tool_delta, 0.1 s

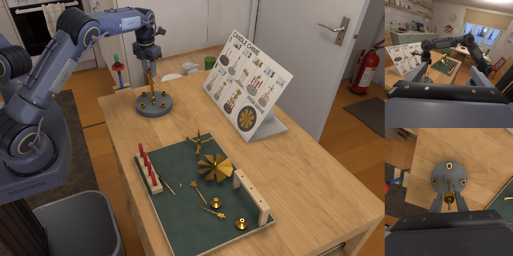R -183 651 1081, 1 100 0, 81 -1 -59, 32. L -520 368 1196, 71 9 -70, -69 -13 -72, 110. Base. Camera 827, -1 66 75, 100 1 0

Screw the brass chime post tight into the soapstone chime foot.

R500500501500500501497 L500500501500500500500 B500500500
